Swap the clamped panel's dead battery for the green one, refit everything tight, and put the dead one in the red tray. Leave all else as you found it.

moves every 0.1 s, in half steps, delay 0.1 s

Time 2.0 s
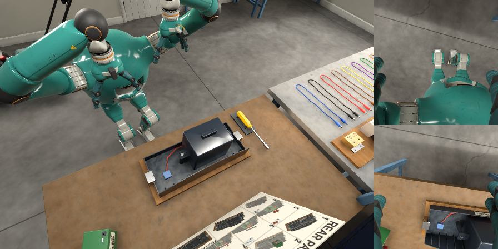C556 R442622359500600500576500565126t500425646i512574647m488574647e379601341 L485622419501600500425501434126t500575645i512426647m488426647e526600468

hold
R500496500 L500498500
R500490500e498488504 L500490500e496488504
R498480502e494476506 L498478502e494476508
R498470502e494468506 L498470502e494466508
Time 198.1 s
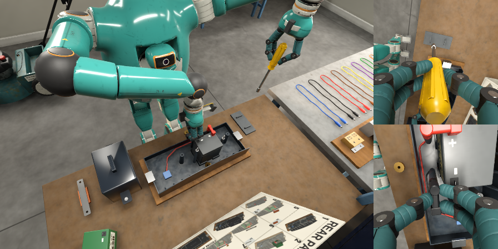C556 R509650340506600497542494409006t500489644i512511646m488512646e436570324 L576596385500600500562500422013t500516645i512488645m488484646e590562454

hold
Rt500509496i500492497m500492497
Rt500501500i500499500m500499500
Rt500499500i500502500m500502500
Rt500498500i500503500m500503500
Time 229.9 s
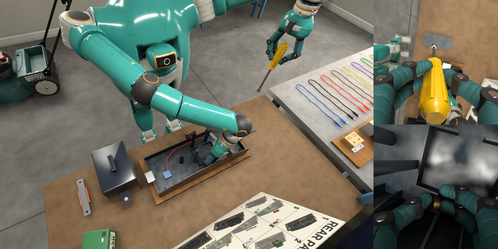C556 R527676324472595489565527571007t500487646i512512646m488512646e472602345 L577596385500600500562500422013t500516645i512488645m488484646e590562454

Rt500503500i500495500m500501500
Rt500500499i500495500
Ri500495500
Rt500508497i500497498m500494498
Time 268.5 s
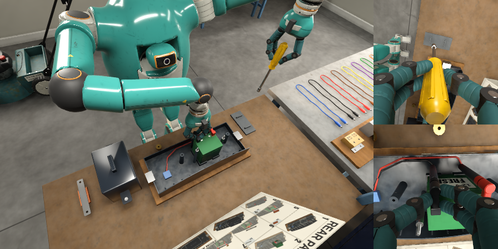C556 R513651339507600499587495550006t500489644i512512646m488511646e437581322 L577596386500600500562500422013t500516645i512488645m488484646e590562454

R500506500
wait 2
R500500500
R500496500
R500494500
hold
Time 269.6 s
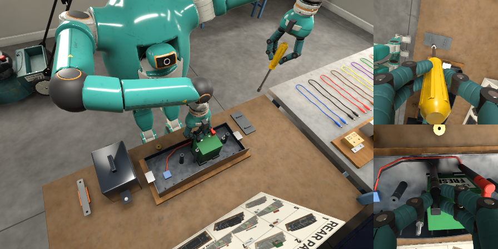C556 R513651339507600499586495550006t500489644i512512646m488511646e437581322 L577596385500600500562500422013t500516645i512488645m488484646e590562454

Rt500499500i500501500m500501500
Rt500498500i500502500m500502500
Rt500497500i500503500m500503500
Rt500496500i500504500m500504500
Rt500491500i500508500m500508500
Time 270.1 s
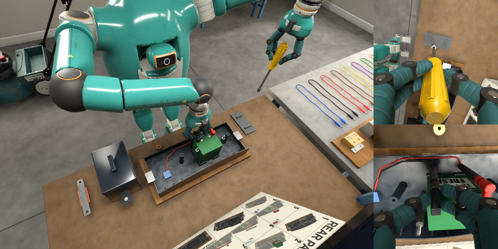C556 R513652339507600499587495550012t500485645i512515646m488514646e437581322 L577596385500600500562500422013t500516645i512488645m488484646e590562454

hold
hold
hold
R500498500
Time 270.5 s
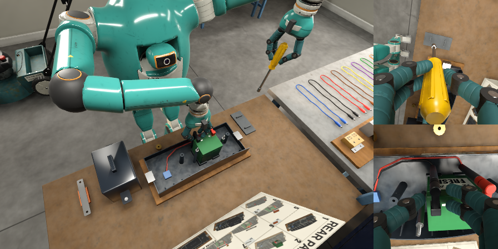C556 R513652339507600499587495550027t500477645i512522646m488521646e437581322 L577596385500600500562500422013t500516645i512488645m488484646e590562454

R500488500
R500476500
R500470500
R500466500
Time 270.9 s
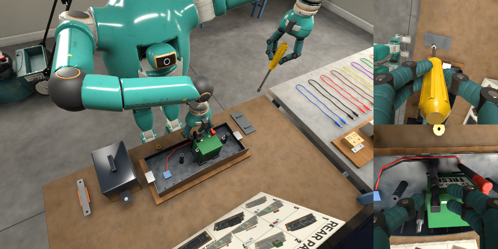C556 R513648339507600499586495550027t500477645i512522646m488522646e437579322 L577596385500600500562500422013t500516645i512488645m488484646e590562454

R500442500
R492418496t500495500i500505500m500506500e486452506
R464420483t500491500i500509500m500509500
R429438467
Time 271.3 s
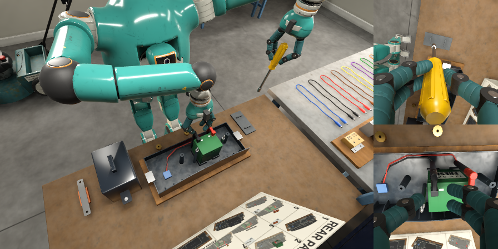C556 R512636339507600499586495550029t500476645i512523646m488522646e435573323 L577596385500600500562500422013t500516645i512488645m488484646e590562454

R405452458500502502500
R393460452
R389468450e386484500
R387474448502500502500e388486510
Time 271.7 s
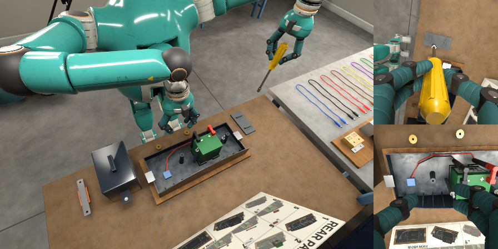C556 R490624329507600498587495549045t500468645i512531646m488530646e409567321 L577596385500600500562500422013t500516645i512488645m488484646e590562454

R387480448502502504500
R387486448
R387496448
R385502448
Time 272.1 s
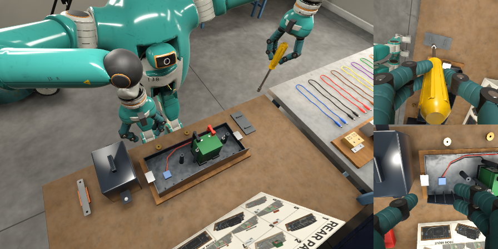C556 R465620317506600499587495549045t500468645i512531646m488530646e385567326 L577596385500600500562500422013t500516645i512488645m488484646e590562454

R387512450502500504500
R389520450e421504542
R393532450500502502500
R395546452
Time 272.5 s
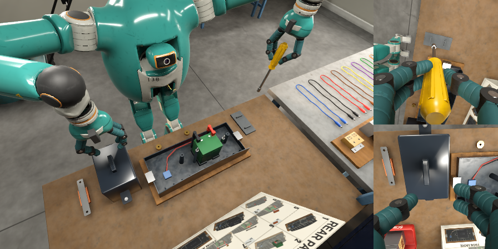C556 R441623306504600500587496548045t500468645i512531646m488530646e367569335 L577596385500600500562500422013t500516645i512488645m488484646e590562454

R403564456500500502500
R413578460500500502500
R427594468500502502500
R441604475500502502500
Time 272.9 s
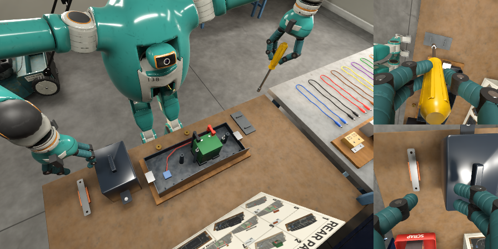C556 R420639297504600501588496548045t500468645i512531646m488530646e358574341 L577596385500600500562500422013t500516645i512488645m488484646e590562454

R460602483
R476594489498500502500
R484592492
R488584494e512522484
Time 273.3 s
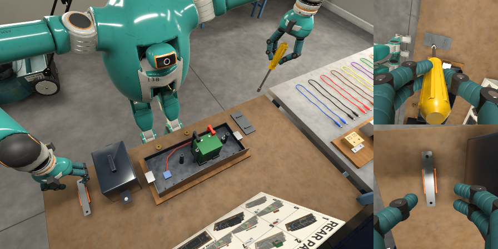C556 R412661293502600501588498547045t500468645i512531646m488530646e358579339 L577596385500600500562500422013t500516645i512488645m488484646e590562454

R492554498
R498516500500500500500
hold
hold
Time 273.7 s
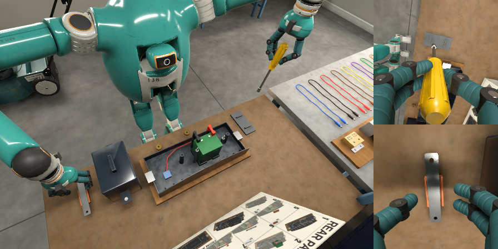C556 R411670293502600501588498547045t500468645i512531646m488530646e359581338 L577596385500600500562500422013t500516645i512488645m488484646e590562454

R500500500
hold
R502520492t500501500i500499500m500499500
R508552478t500504500i500496500m500497500
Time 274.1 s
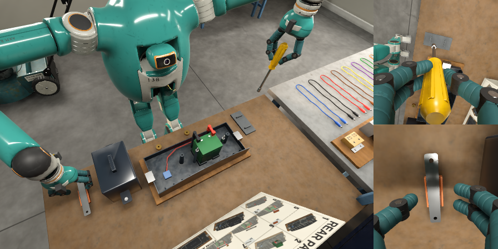C556 R411672292502600501588498547045t500468645i512531646m488530646e359582337 L577596386500600500562500422013t500516645i512488645m488484646e590562454

R507562476t500501500i500499500m500499500
R504542488t500504500i500496500m500496500
R500522498t500499500i500501500m500501500
R498514500
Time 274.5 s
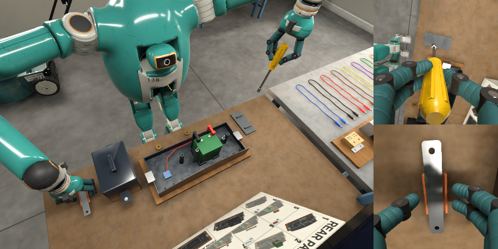C556 R412681289502600501588498547039t500471645i512528646m488528646e363587333 L577596385500600500562500422013t500516645i512488645m488484646e590562454

R500512500t500504500i500495500m500496500
Rt500504500i500495500m500496500
hold
Rt500504500i500495500m500496500
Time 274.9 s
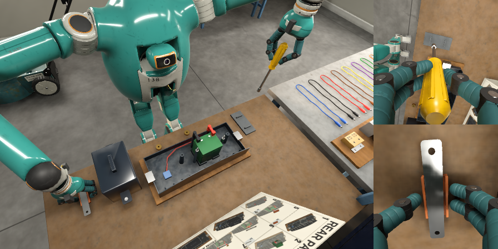C556 R412683289502600501588498547033t500474645i512524646m488525646e363588333 L577596385500600500562500422013t500516645i512488645m488484646e590562454

Ri500496500m500496500
Rt500503500
Rt500501500i500499500m500500501
Rt500504499i500496499m500498499
Rt500508498i500494498m500495498
Ri500493498m500493498
Rt500509498i500492498
Rm500493499
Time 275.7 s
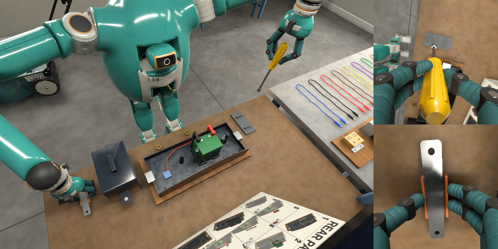C556 R412683289502600501588498547027t500477645i512522646m488522647e363588333 L577596385500600500562500422013t500516645i512488645m488484646e590562454

Ri500492498
Rm500493498
hold
R500494500
R500486500
R500478500
R500476500
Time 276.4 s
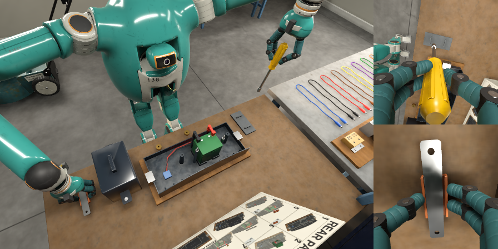C556 R412681289502600501588498547027t500477645i512522646m488522646e362587334 L577596385500600500562500422013t500516645i512488645m488484646e590562454

R500476500500498500500
R500476500
R500482500
R500492500
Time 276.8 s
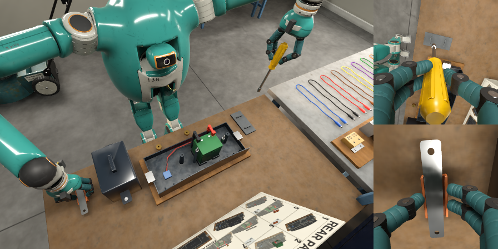C556 R412676289502600501588498548027t500477645i512521646m488522646e361585335 L577596385500600500562500422013t500516645i512488645m488484646e590562454

hold
hold
R500466500
R502432500
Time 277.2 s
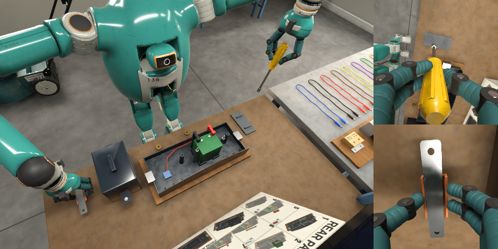C556 R412673289502600501588498548027t500477645i512521646m488522646e361584335 L577596385500600500562500422013t500516645i512488645m488484646e590562454

R506420502500494500500
R512426506500484500500e496472510
R524426507500478500500e504472504
R536428513500474500500
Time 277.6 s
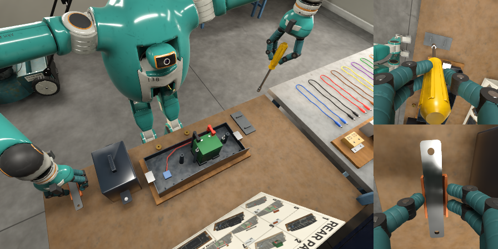C556 R415655290502600501582498556027t500477645i512521646m488522646e360577338 L577596385500600500562500422013t500516645i512488645m488484646e590562454

R552436523502470502500
R569442527500468502500
R581452530500466500500
R585462534500468500500
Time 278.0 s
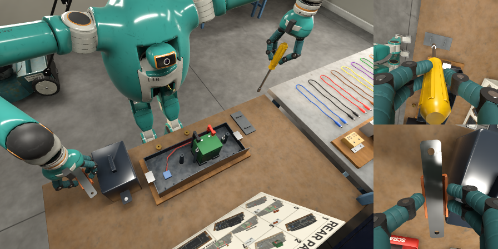C556 R429643296501600501567499575027t500477645i512521646m488522646e365575334 L577596385500600500562500422013t500516645i512488645m488484646e590562454

R589472536502468500500
R589480536502466500500e557494467
R591486536500466500500
R591488536500468498500
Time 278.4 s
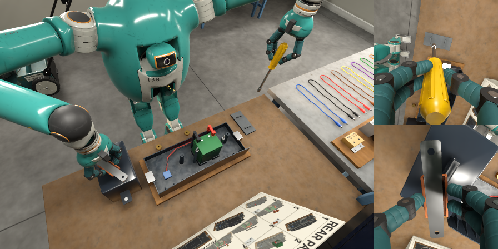C556 R448638304500600502546498589027t500477645i512521646m488522646e377574327 L577596385500600500562500422013t500516645i512488645m488484646e590562454

R593492538500468498500
R593496538500466500500t500510496i500493498
R593500538500466500500e584502476
R591500536500468498500e584500482
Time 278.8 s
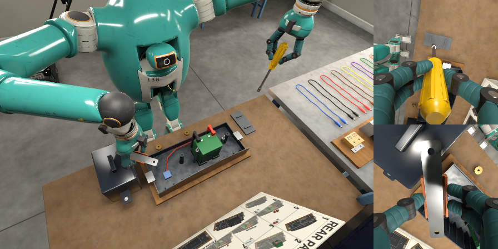C556 R469637312500600502522498598027t500477645i512522646m488522646e395575321 L577596385500600500562500422013t500516645i512488645m488484646e590562454

R591502536500468498500e586504488 Lt500479490i500510496
R591506538500466500500e590508490
R593506538500466500500e592508496
R593510538500468500500e592512500
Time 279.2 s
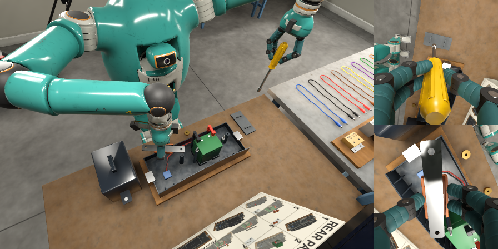C556 R489639321499600502497498600027t500477645i512522646m488522646e415577319 L577597385500600500562500422013t500516645i512488645m488484646e590562454

R593506536500468498500e590508508
R591512536500468498500e590510514
R591512538500466498500
R589514536500466498500
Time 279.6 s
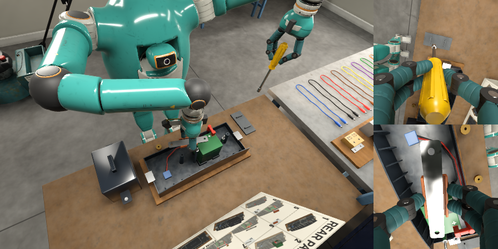C556 R509641329499600502472498596027t500477645i512522646m488522646e435579322 L577596385500600500562500422013t500516645i512488645m488484646e590562454

R587514534500470498500
R577512530498474498500
R546506521498484500500
R514502508500494500500
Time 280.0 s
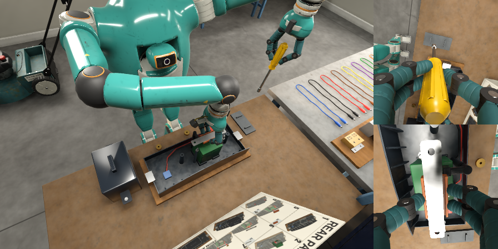C556 R525643335499600502454498589027t500477645i512522646m488522646e451583328 L577596385500600500562500422013t500516645i512488645m488484646e590562454

hold
R496500498500500498500
hold
hold
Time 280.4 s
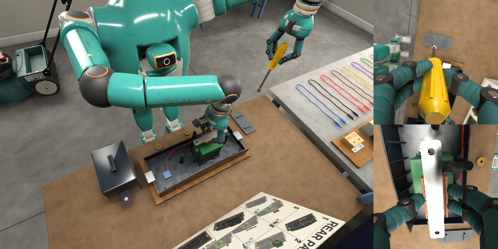C556 R525643335499600502454498589027t500477645i512522646m488522646e450583328 L577596385500600500562500422013t500516645i512488645m488484646e590562454

R504504494
R506510488
R506512484
R504512486
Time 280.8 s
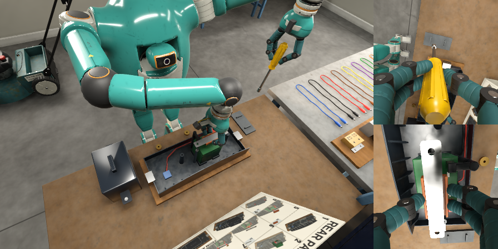C556 R526645333499600502454498589027t500477645i512522646m488522646e451584328 L577596385500600500562500422013t500516645i512488645m488484646e590562454

R502510492
R502508498
R502506500e502496502
R500508500
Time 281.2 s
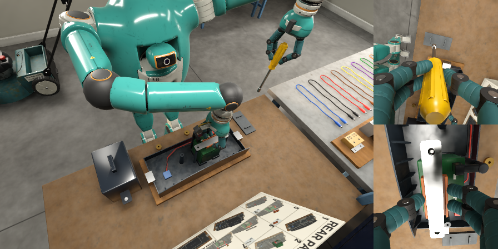C556 R526647332500600502454498589027t500477645i512522646m488522646e452585328 L577596385500600500562500422013t500516645i512488645m488484646e590562454

R498508500
R498510500
R500510500
R500512500
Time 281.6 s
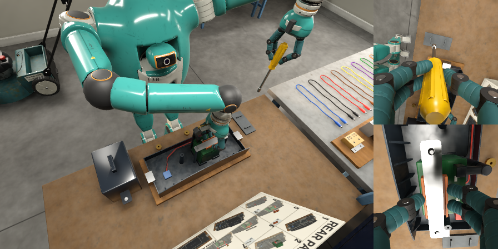C556 R526649332499600502454498589027t500477645i512522646m488522646e451586328 L577596385500600500562500422013t500516645i512488645m488484646e590562454

R500514500
R500514502
R500508502
R500502500
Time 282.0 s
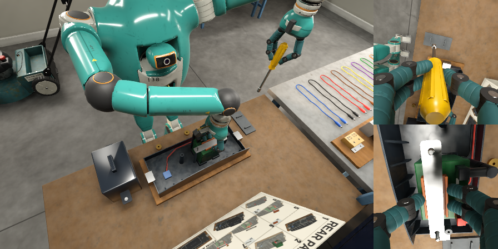C556 R526652332500600502454498589027t500477645i512522646m488522646e452587328 L577596385500600500562500422013t500516645i512488645m488484646e590562454

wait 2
Rt500507498i500494499m500495499
Rt500502500i500498500m500498500
R500500500t500499500i500501500m500501500
Rt500498500i500502500m500502500
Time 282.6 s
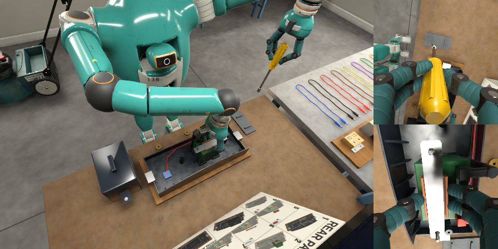C556 R526652332500600502454498589030t500476645i512523647m488523647e452587328 L577596385500600500562500422013t500516645i512488645m488484646e590562454

Rt500497500i500503500m500503500
Rt500496500i500504500m500504500
Rt500494500i500506500m500505500
Rm500505500
hold
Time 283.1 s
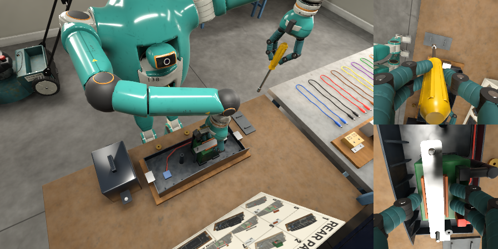C556 R526652332500600502454498589037t500472645i512527647m488527647e452587328 L577596385500600500562500422013t500516645i512488645m488484646e590562454

hold
R500498500
R500488500
R500476500
